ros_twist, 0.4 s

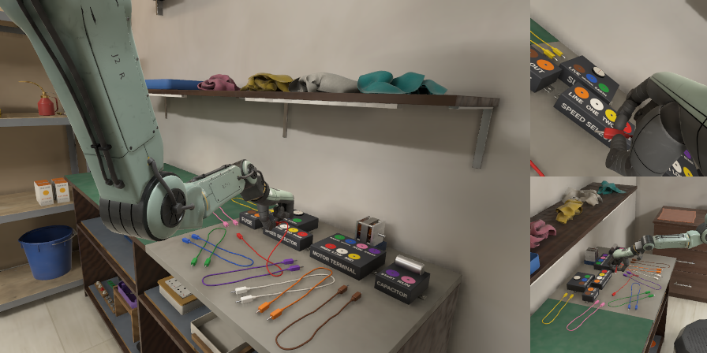R 718 23 81, 25 -7 -97, 93 -27 26, 0, tips 22 43 129, 27 67 132, 8 54 76, -13 51 68. Base. Camera -123 -340 468, 87 42 -25, 45 -89 3

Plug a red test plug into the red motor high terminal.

twist: {linear: {x: 0.037, y: -0.238, z: 0.037}, angular: {x: -1.18, y: -0.04, z: 0.36}}
gripper: {position: 0.000}
thumb: {thumb_x: 0.000, thumb_y: 0.000, thumb_z: 0.000}
index: {index_x: 0.000, index_y: 0.000, index_z: 0.000}
middle: {middle_x: 0.000, middle_y: 0.000, middle_z: 0.000}
ring: {ring_x: 0.000, ring_y: 0.000, ring_z: 0.000}
cmd_vel: {linear: {x: 0.000, y: 0.000}, angular: {z: 0.000}}
